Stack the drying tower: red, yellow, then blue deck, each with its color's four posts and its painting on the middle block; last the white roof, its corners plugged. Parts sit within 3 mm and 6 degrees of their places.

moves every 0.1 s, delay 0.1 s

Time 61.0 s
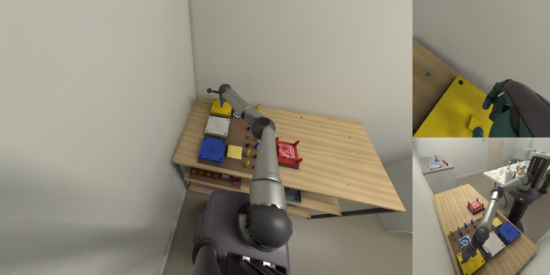C557 R531685446500600500522500597018t517524606i517570608m506544574r490540566l479539559e562620337

R500515497
R501512498
R501509499
R501505499
hold
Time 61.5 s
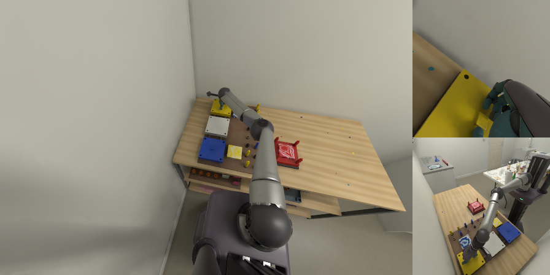C557 R531691445500600499522501597018t517524606i517570608m506544574r490540566l479539559e561623337

hold
Rt500505500i500495500
hold
Ri501495500
R500500498t500501500i501495500
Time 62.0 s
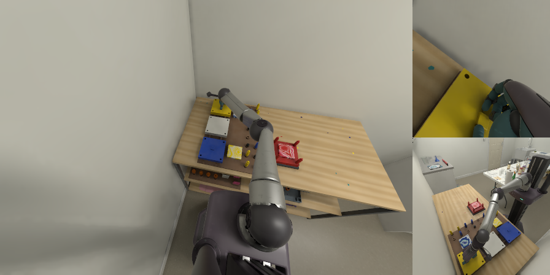C557 R531691446500600500522500597012t517527606i517566607m506543574r490540566l479539559e561623337

Rt500497500
Ri500496500
Ri500496501
Ri500496501
Ri501496500
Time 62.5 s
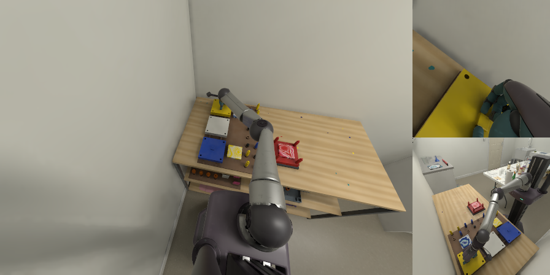C557 R531691446500600500522500597012t517525606i518560608m506543574r490540566l479539559e561623337

Ri501495500
Ri500499500
Rt500505499i500497499r500500499
Ri500498498m500500498r500501498l500500498
Rt500505498i500496498m500500497r500500497
Ri501494497m500500497r500500497l500500497
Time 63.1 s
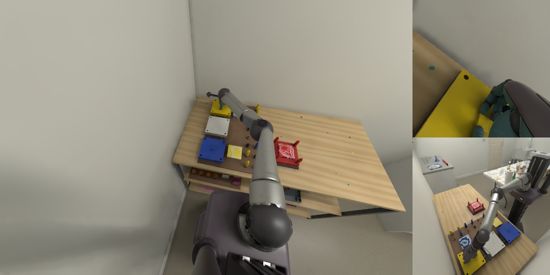C557 R531691446500600500522500597010t517526607i518559608m506544573r490540565l479539559e561623337

Rt500504498i501493497m500500497r500500497
Ri501492497m500500497l500501498
Rt500505497i502491496m500500497r500501498l500501498
hold
R501499499t500506497i502490495m500501498r500501498l500500498
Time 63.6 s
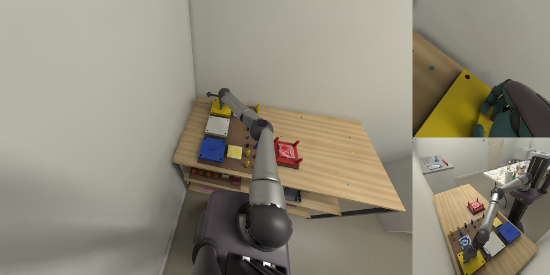C557 R531691446500600500522500597009t518528607i518560609m506544568r490541561l478541555e561623337

R501497499t500506496i502489494m500501498r500501498
R501494499
R501490499t500507495i502488493m500500498r500501498l501501498
R500486499
R501483498t499507495i501487493m500500498r500501498
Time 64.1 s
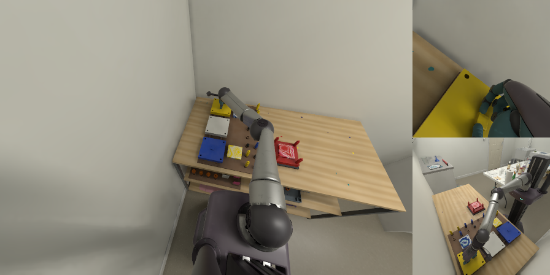C557 R531690445500600499522501597009t519529608i520560609m506545565r490542558l478541552e561622337

R501484498
hold
hold
R500497499
hold
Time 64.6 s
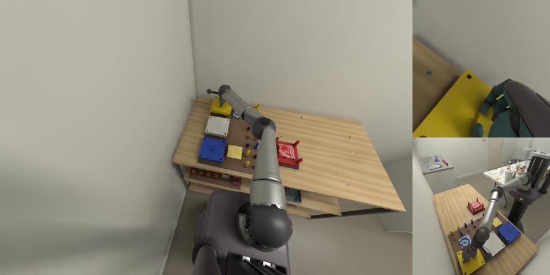C557 R531686445500600500522500597009t519529608i518560609m506545563r490543557l479541551e562620337

hold
R501491498
R503483496
R508477491
R515475484
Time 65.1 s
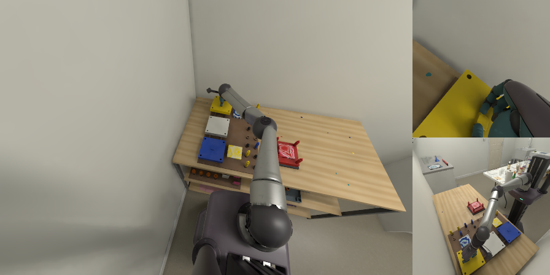C557 R531683445500600500522500597009t519529608i518560609m506545563r490543557l479541551e563619337

R524479475e543487487
R532483466e553486481
R539486459
R543486454
R546487451
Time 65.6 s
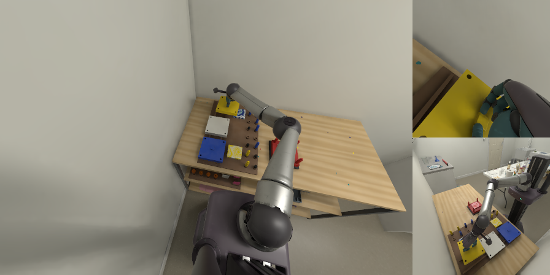C557 R542675433500600500522500597009t519529608i518560609m506545563r490543557l479541551e581612331

R547488450t498507494m500501499
R548490449e552489458
R548491449
R547493449
R547493449499500500500
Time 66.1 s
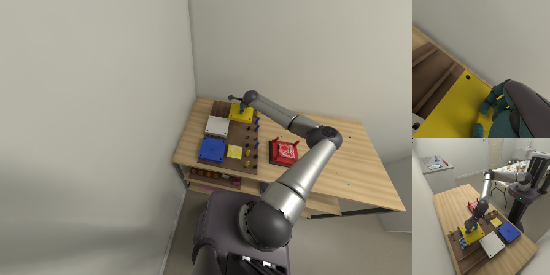C557 R562671413500600500522500597009t518529608i518561610m506546563r490543557l479541551e605605314

R547494449e537491448
R547494450e534493446
R547494450e530495445
R547494450e527493441
R547494450499500500500e523494440
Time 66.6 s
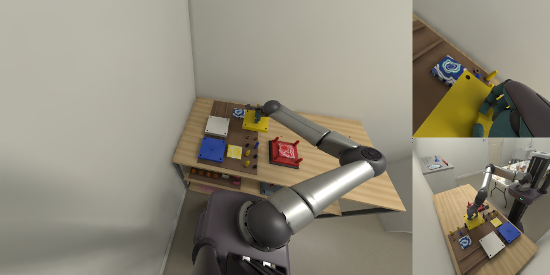C557 R582669392500600500522500597009t518529608i518561610m506546563r490543557l479541551e621601291

R547495450e519494439
R546495450e515495439
R546496450e511496438
R546496450499500500500e508498437
R545496451
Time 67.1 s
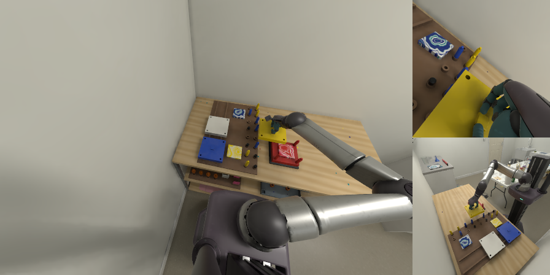C557 R602668371500600499523501597009t518529608i518561610m506546563r490543557l479541551e629598265

R542496454
R538497457t498507495i503487492
R534500463
R528504469e497507465
R519510479
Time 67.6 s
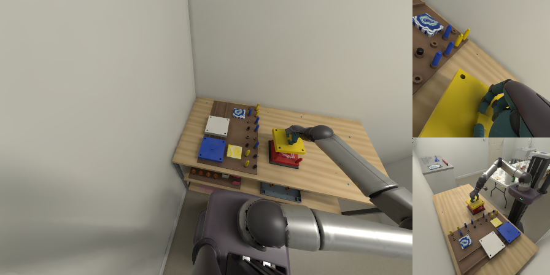C557 R619667353500600498522501597009t517529608i521561610m506546563r490543557l479541551e629598242

R511513487
R504511494499500500500
hold
hold
hold
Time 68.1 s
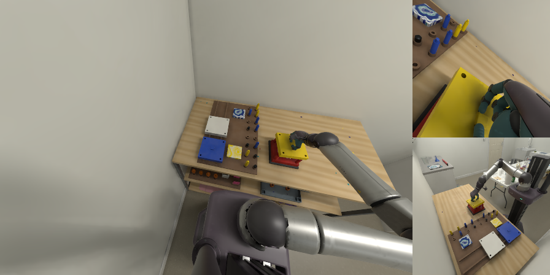C557 R623672349500600498522502597009t517529608i521561610m506546563r490543557l479541551e628601236

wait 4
R498499500
hold
hold
Rt501506495
R498498499
hold
hold
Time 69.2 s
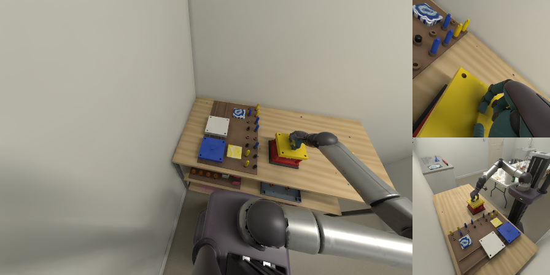C557 R623672349500600497522503597009t518529608i521561610m506546563r490543557l479541551e629601236

R499497499500502499500
R499497499500504497500
R499498499500506496500
R498499499499507495500
hold
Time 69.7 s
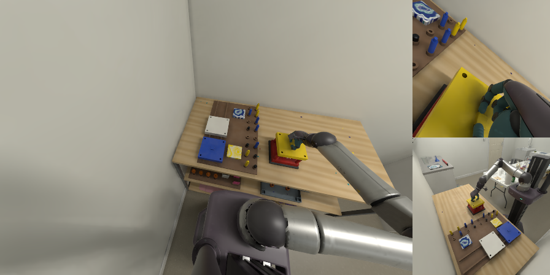C557 R623672349502600497526502597009t518529608i521561610m506546563r490543557l479541551e628600237

R499499499
hold
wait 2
R499499500
R499499500499499500500
hold
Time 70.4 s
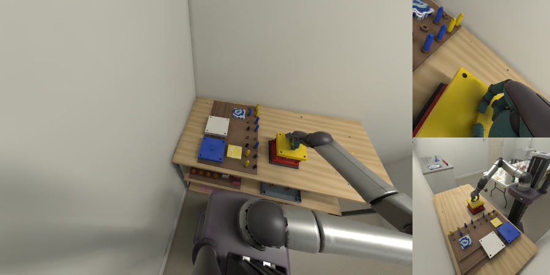C557 R623672349505600496530502595009t518529608i521561610m506546563r490543557l479541551e628598238

hold
R499500499
R499502499
R499504499t501506495
R499504500
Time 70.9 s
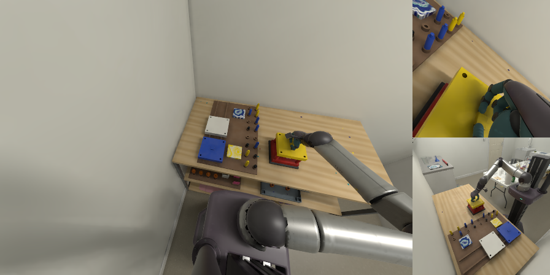C557 R623673349505600495530503595009t518529608i521561610m506546563r490543557l479541551e628598239

R499504500
R499503500
R499502499
R499500499500500499500
hold
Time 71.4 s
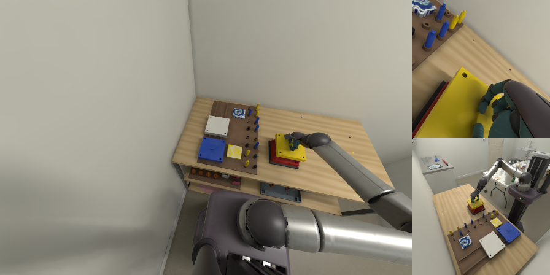C557 R623675349504600495529503596009t518529608i521561610m506546563r490543557l479541551e629599239

hold
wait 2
R499499499
R499500499t502506495
R499501499
hold
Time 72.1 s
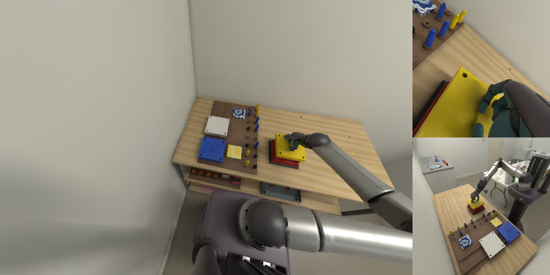C557 R623675349505600495529503596009t518529608i521561610m506546563r490543557l479541551e629599240

R499501499t501505497i499489493
Rt500502499i499496498
Rt500499500i501501500
R500500499500500500500t501497500i502503500
Rt500494500i501506500
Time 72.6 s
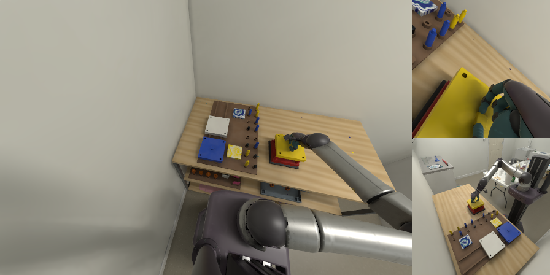C557 R623676349505600495529503596009t518529608i521561609m506546563r490543557l479541551e629600240

Rt499493499i498511499m500499505r500499502l500499502
Rt499497499i497507499m500499506r500498506l500498505
Rt499500499i497503499m500500506r500498506l500499504
R499498500i498500499m500500506r500499503l500499502
R499494500m500499505r500500502l500500502
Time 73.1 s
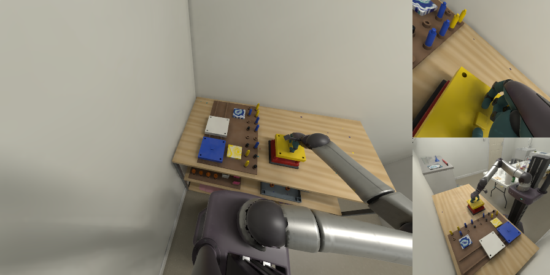C557 R623676349505600495529503596020t517523607i518571608m506545569r490541562l478540556e629600240

R499489500m500499504r500500502e499497498
R499482499
R498477499r500500502l500500502
R499476499r500500502
R499478500
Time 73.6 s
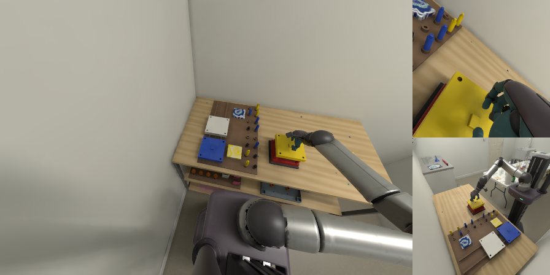C557 R623670349505600495529503596019t517523607i517571608m506544574r490540565l478540558e628597239

R499485499l501500501
hold
hold
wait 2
Rt500500501i499501502m500500501
Rt501495509i499508511m499501512
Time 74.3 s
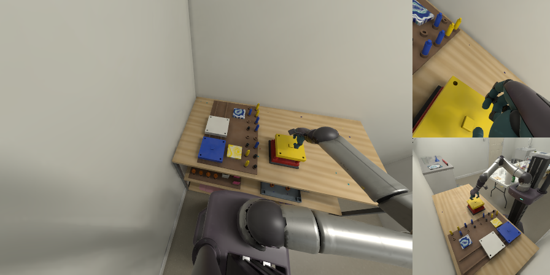C557 R623665349505600495529503596019t517524607i517571608m506544574r490540566l479539559e627593238

Rt502482516i501521517m498513534
Rt499472515i505529513m499544547
Rt500472507i505522505m501557536
R499499500t498482500i505509500m502542514
Rt498492499i503504499m502524501
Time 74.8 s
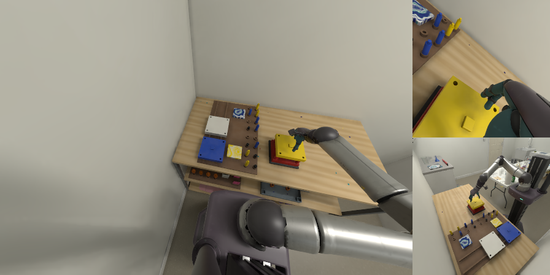C557 R623665349505600495529503596089t517493624i521603625m505591626r490540566l479539559e627593238

Rt498497499
hold
hold
R489500495501498500500t500512501i500493501m500492500
R477501491502495501500t500517501i500488501m500488500e499503491
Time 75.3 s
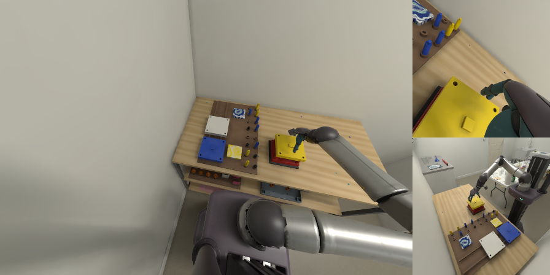C557 R623665349505600495529503596096t515488623i523605625m507606625r490540566l479539559e627593238

R460502486503492501500t500515501i500487500m500488500e499505485
R448502482503490501500t499513500i500489500m500488500e498505485
R440503479503489501500t499514500i500489500m500488500e498504485
R437503478504488501500t500514500i500488500m500488500e498505486
R436505477504488502500t500512500i501489500m500488500e499508488
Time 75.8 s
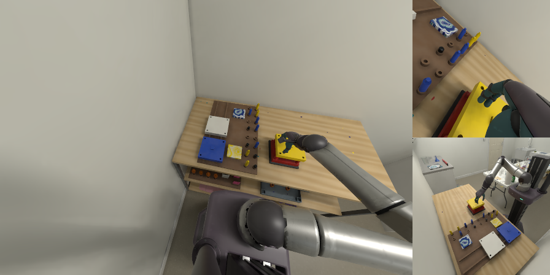C557 R604666343504600500517499599056t515513624i523584626m507585625r490540566l479539559e627595233

R436508477504488502500t500509500i501488500m500488500e501513491
R436512478504488502500t500501500i500493500m500489500e503518497
R437514478504488502500t500502500i500494500m500495500e504523502
R438516479504488502500t500501500i500498500m500500499e506528506
R441516479503488502500t501508499i499496499m500498499r500500499l500500499e507533508
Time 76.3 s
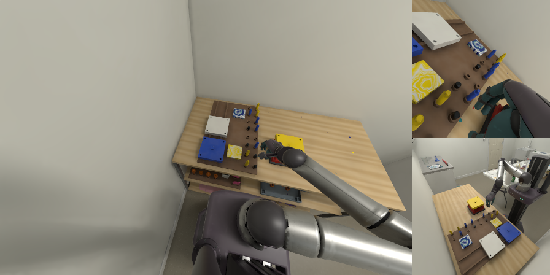C557 R578671334501600507500493600033t515522624i524570626m506570625r490540566l479539559e627601230

R450514482503490501500t500502500i500498500m500498500r499500500l500499500
R461512486502492501500t501507498i500495499m500495499r500500498l500500499
R476508492t500498500i500501500m500500501r500500501l500500501
Rr500500501
R496501499r500500501
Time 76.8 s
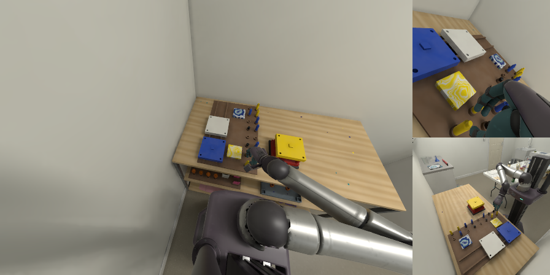C557 R560676328499599510488490599025t516528623i524567625m507568625r490540566l479539559e630612234

hold
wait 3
R501500500
R501501500
hold
hold
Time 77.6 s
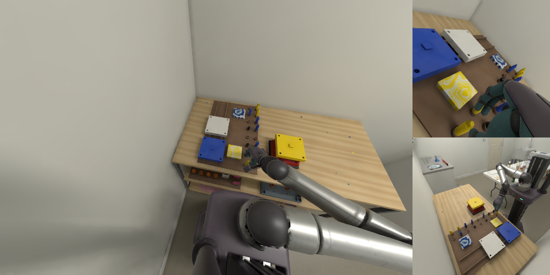C557 R560676328499599510487490599029t515525624i523569625m507569625r490540566l479539560e630612235

hold
R499510499
R499520498t500504501i500496501m500495500
R498528498e500531497
R498529499t500505500i500495500m500494500e499533497
R498521499t500506500i500493500m500494500
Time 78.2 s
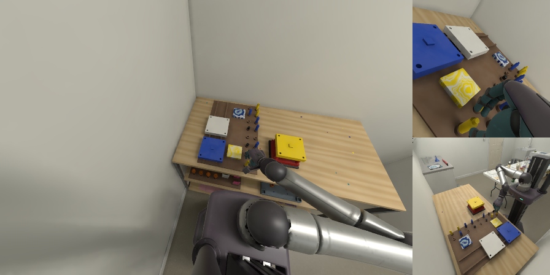C557 R560681327499599510488490599023t515528625i523566626m507565626r490540566l479539560e630618235

Rt500506500i500493500m500494500
Ri500494500m500494500
Rt500500499i500493499m500499499
Rt500504499i500497499m500497499
Rt500509498i499497499m500496498r500500498l500500499
